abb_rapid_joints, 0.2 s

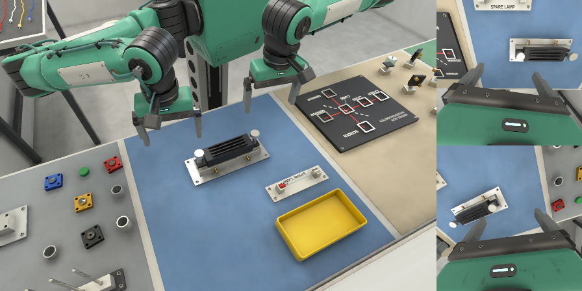R joints 102 80 -80 116 102 -108 61, 449 -440 165, 0 1 -100, -39 -92 -1, 110. L joints 108 -7 -88 77 -72 93 -114, 497 -189 173, 0 0 -100, -33 -94 0, 110. Torso joints 523. Base. Camera 823 -555 606, -52 33 -79, 55 83 -1
T_ROB_R: MoveAbsJ [102.2,79.8,-80.2,115.8,102.1,-108.0,61.1], vmax, fine, tool0;
T_ROB_R: g_MoveTo 110.0;
T_ROB_L: MoveAbsJ [108.3,-7.2,-88.3,77.4,-72.2,93.3,-114.2], vmax, fine, tool0;
T_ROB_L: g_MoveTo 110.0;
Set_torso [523.3];
Set_base [0.0,0.0,0.0];

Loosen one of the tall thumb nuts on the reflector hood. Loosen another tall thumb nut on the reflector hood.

T_ROB_R: MoveAbsJ [101.4,77.4,-80.3,116.0,102.0,-107.5,62.6], vmax, fine, tool0;
T_ROB_R: g_MoveTo 74.0;
T_ROB_L: MoveAbsJ [107.9,-9.5,-89.0,75.0,-72.8,93.1,-114.0], vmax, fine, tool0;
T_ROB_L: g_MoveTo 74.0;
Set_base [0.0,-0.1,0.0];
